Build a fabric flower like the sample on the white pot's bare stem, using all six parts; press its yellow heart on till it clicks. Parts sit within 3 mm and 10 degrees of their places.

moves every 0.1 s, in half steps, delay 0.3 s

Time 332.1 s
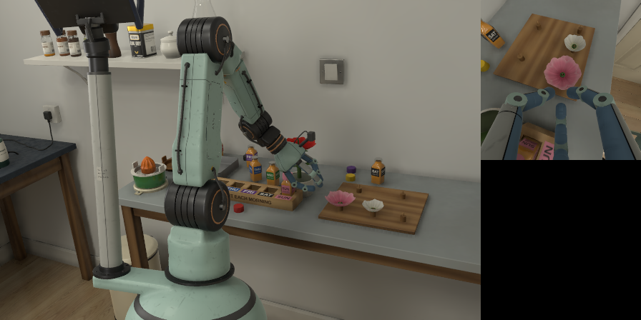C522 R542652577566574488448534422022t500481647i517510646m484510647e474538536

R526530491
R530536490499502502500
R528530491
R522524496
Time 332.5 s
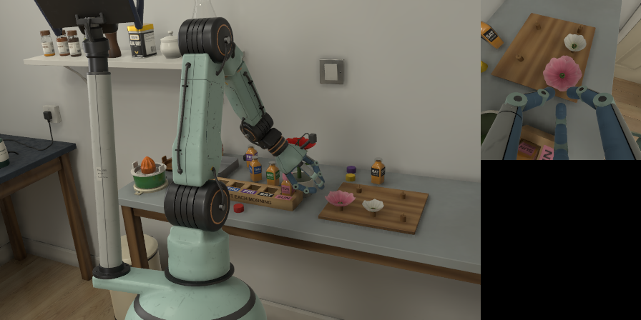C522 R544654576566574488448534422022t500481647i517510646m484510647e475539537

R518520497
R513518498
R511514497
R507508498
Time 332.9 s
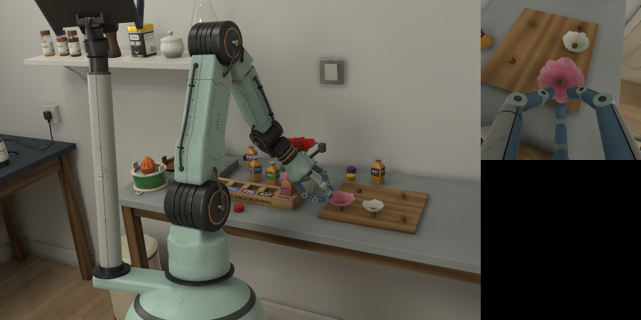C522 R550660575565575487447533422022t500481647i517510646m484510647e479542542

hold
R500500500
hold
Rt500505500i496498500m504497500
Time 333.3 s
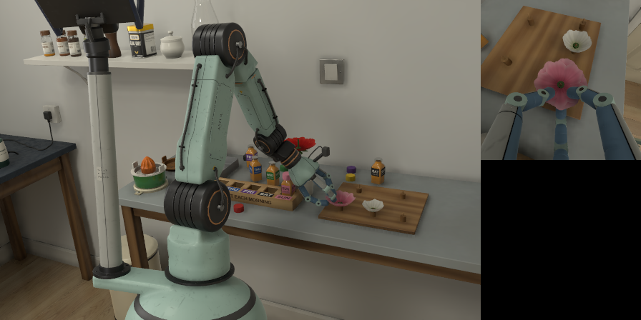C522 R552663574565574487447533422022t500481647i517510646m484510647e482543544

hold
Rt500505500m504497500
Rt500505500i496498500m505497500
Rt500505500i496498500m505498500
Rt500505500i496498500m505497500
Rt500505500i496498500m505497500
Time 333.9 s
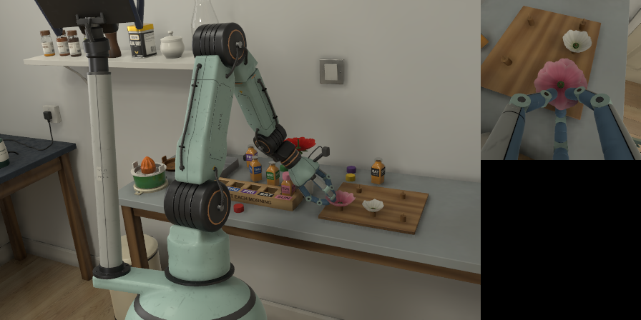C522 R552663574566574487447533422014t500486647i514508646m487507647e482543544

Rt500505500i496497500m501500499
Rt500500499i495497500
Ri495497500
Rt500503499i497499498m504497498
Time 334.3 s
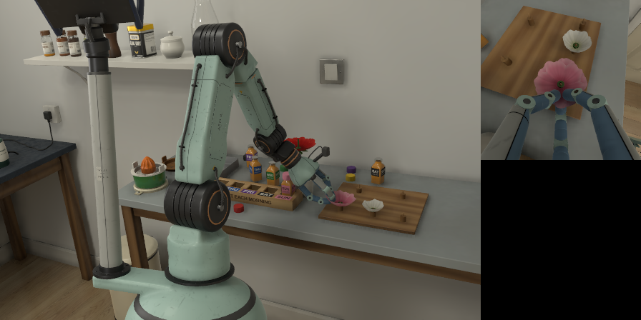C522 R552663574566574487447533422005t500491647i510506647m491505648e482543544

Rt500507498i494497496m508495496
hold
R500492500
R500484500
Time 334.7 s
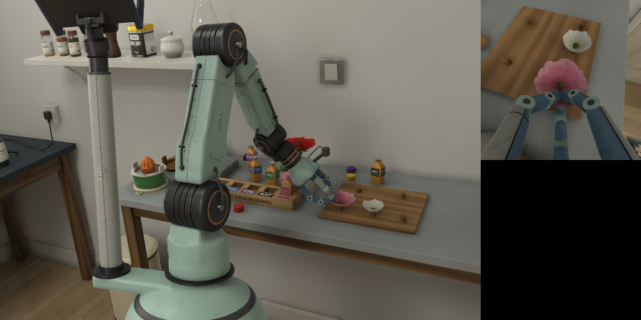C522 R552663574566574487447533422002t500491646i507503647m490506647e482543544

R500476500
R500468500
R500454500
R500446500
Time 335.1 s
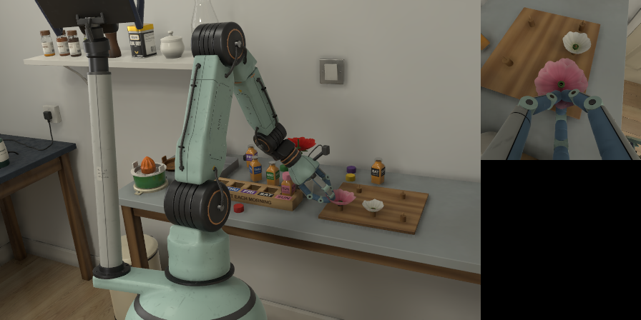C522 R552661574565575487447533422001t500493647i507504647m492506647e481543543

R500464500
hold
hold
R500500500
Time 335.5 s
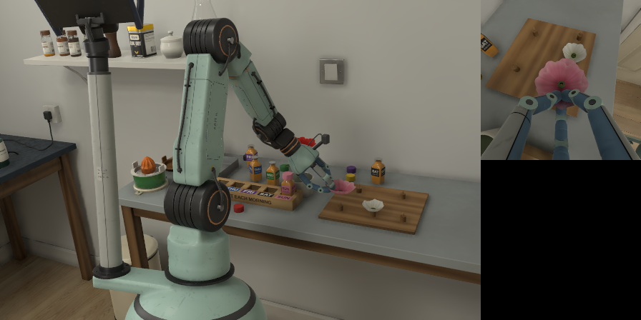C522 R552652574566575487447533422001t500493647i507504647m492506647e476539537

R500494500
R498470506501496498500
R494442515503492497500
R485430529506484495500
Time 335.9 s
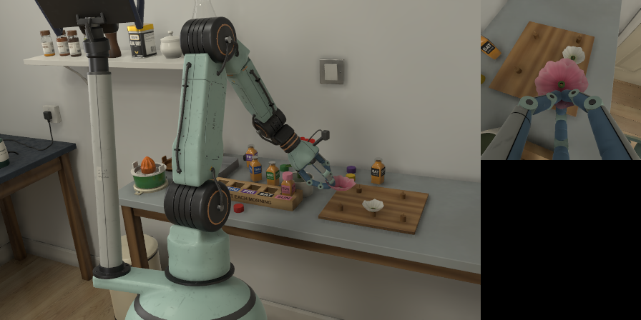C522 R552650574565575487447533422001t500493647i507504647m492506647e476539536

R477430543506474495500
R470434554504470495500
R463436562504468495500
R460440565503466497500
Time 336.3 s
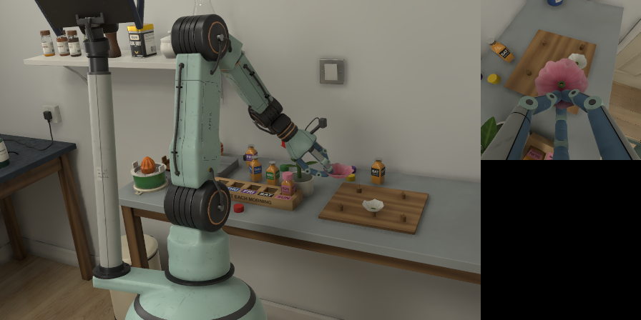C522 R550640578568573493453536420001t500493647i507504647m492506647e471536528

R456446564501464496500
R453454559501466496500
R450460556501468496500
R454474549499472498500
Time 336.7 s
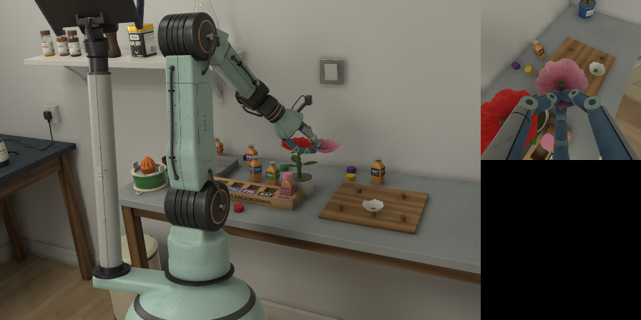C522 R543626591570571512475539412001t500493647i507504647m492506647e466534519

R461488541496476499500
R471502529496482501500
R480514519496488501500
R489522509
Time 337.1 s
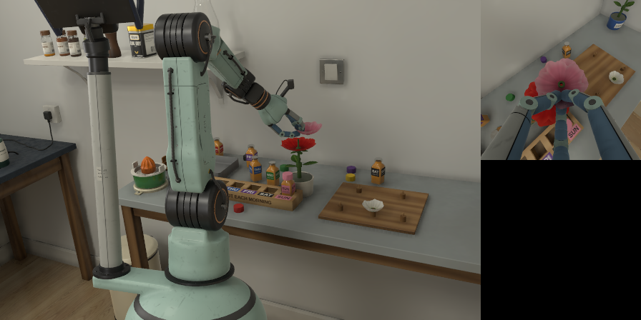C522 R532617604567569527497539408001t500493647i507504647m492506647e465534514

R494524505
R498516501
hold
hold
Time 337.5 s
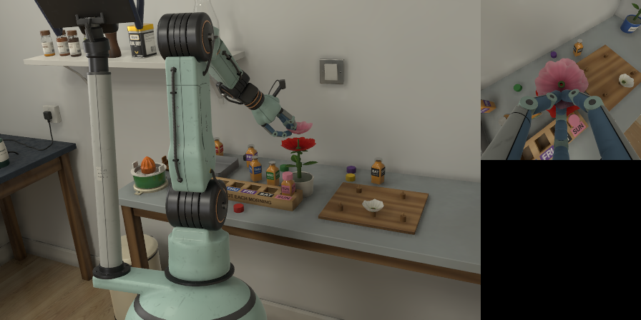C522 R527619609564570531506536407001t500493647i507504647m492506647e466534516

hold
R500504500499500502500
R501510498
R501512498499500502500
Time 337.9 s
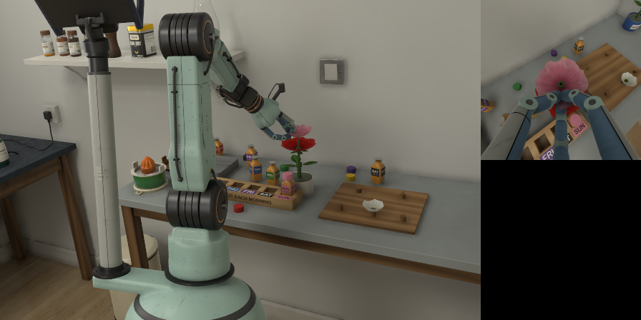C522 R527621609564570531506537407001t500493647i507504647m492506647e466534517

R500514500
R500514500
R500516500
hold
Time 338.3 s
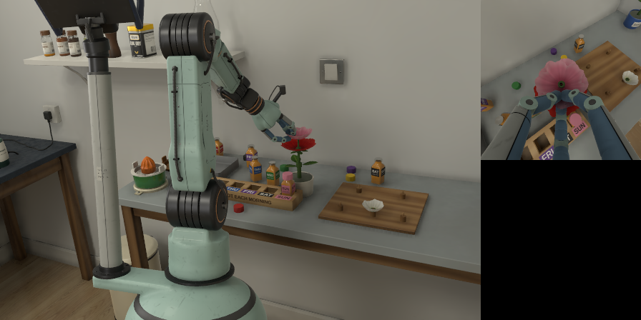C522 R527623609563571531505536407001t500493647i507504647m492506647e466534518

hold
hold
R498500499t500503499i497499499m503498499
Rt500501500i499500500m501500500
